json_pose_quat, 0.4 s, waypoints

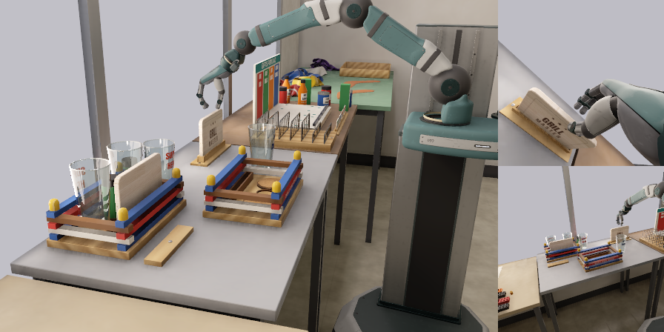R 118 -733 978, -4 -1 -100, 12 -99 1, 27, tips 15 26 125, 24 68 126, 6 68 126. Base. Camera 1570 16 1312, -87 -37 -32, -39 92 1
{"arm": {"position": [0.118, -0.733, 0.978], "rotation": [0.005, 0.998, 0.060, -0.022], "gripper": 0.027, "thumb": [0.015, 0.026, 0.125], "index": [0.024, 0.068, 0.126], "middle": [0.006, 0.068, 0.126]}, "base": [0.000, 0.000, 0.000]}

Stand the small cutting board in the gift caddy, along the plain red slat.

{"arm": {"position": [0.120, -0.733, 0.952], "rotation": [0.005, 0.998, 0.061, -0.022]}}
